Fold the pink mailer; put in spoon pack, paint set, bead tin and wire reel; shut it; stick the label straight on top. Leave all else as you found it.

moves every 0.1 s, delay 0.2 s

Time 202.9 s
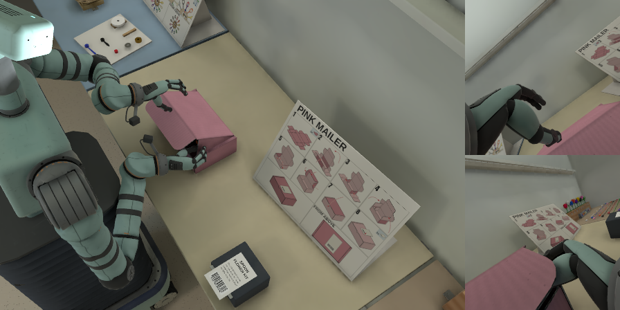C556 R479776442557528577582490443003t514530605i519546606m505545605e426784351 L461749465553582520433555450052t513493605i517429606m504428606e395758506

R485493481t499490500i499512500m499512500e470500485
R487491475t499494501m498509501e467497480
R495491473500499499500e473494478
R511493480500493500500e491493477
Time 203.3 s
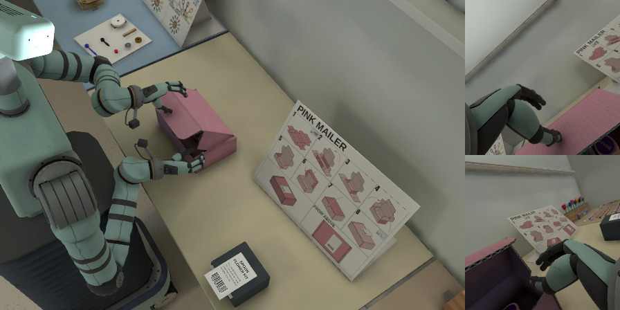C556 R474774435557529577582490444025t513520604i519558605m505557605e415783345 L461749465553582519433555450052t513493605i517429606m504428606e395758506

R525495489500487500500e511493477
R530494495500484500500e527491477
R529493500499483500500t500498500i499502501m500502500e542486476
R526494504496484500500t500493500i499507501m500507500e552481480
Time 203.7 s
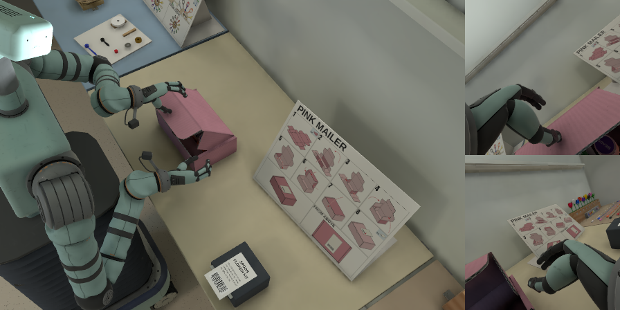C556 R483771429543529586590490458027t513520605i518559605m504559606e418780334 L461749465553582519433555450052t513493605i517429606m504428606e395758506

R524495508493485500500t500487499i500512500m500513499e554478485
R522495512490486500500t500483500i500516500m500517500e555476493
R519495516488487500500t500483500i500516500m500516500e554474500
R518496518487488500500e552472504
